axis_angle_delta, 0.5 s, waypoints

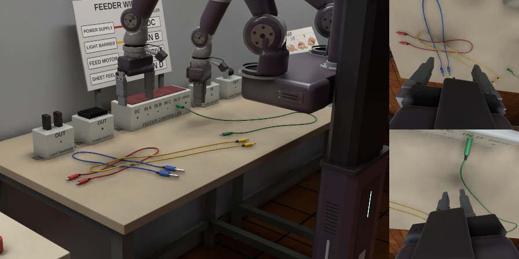R 439 -7 90, 1 0 -100, 35 -94 0, 28. L 380 350 185, 0 0 -100, 0 -100 0, 94. Base. Camera -703 1381 613, 61 -72 -33, -76 -65 2

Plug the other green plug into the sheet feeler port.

right position: -9.4 2.1 -1.6; rotation: -0.01 0.01 1.00 36.7; gripper: 2.7
left position: 0.0 0.0 0.0
base: 0.0 0.0 0.0
